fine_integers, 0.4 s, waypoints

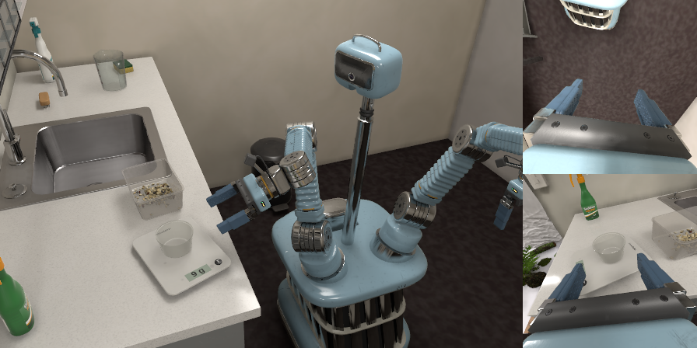R 225 -555 1007, 0 -93 -37, -100 0 1, 94. L 424 203 931, 0 0 -100, 0 100 0, 94. Camera 1040 -731 1711, -77 27 -58, 34 94 0
22516,-55451,100740,14851,-14837,9957,9372,42448,20255,93119,0,-31395,-2,9400

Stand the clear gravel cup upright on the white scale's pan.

done
